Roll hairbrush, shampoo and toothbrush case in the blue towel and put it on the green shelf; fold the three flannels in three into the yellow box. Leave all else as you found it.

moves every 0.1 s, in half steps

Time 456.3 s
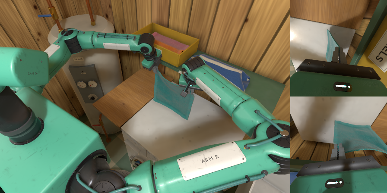C549 R552659392515595527407504537003e568594289 L510658433524595519562470572003e404606435

hold
hold
hold
hold
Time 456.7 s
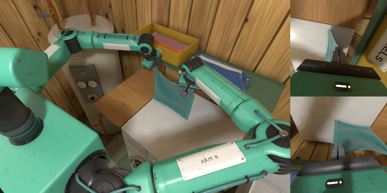C549 R552659392516595528407504538003e568594289 L510658433524595519562469572003e404606435

hold
hold
hold
hold
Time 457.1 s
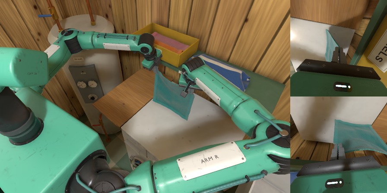C549 R552659392515595528407504538003e568594289 L510658433524595519562469572003e404606435

hold
hold
hold
hold
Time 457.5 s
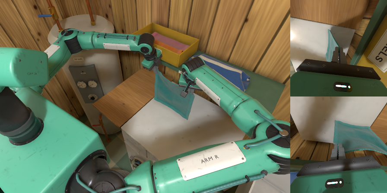C549 R552659392515595528407504538003e568594289 L510658433524595519562469572003e404606435

hold
hold
hold
hold
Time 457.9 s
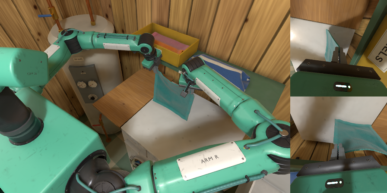C549 R552659392515595528407504538003e568594289 L510658433524595519562469572003e404606435

hold
hold
hold
hold
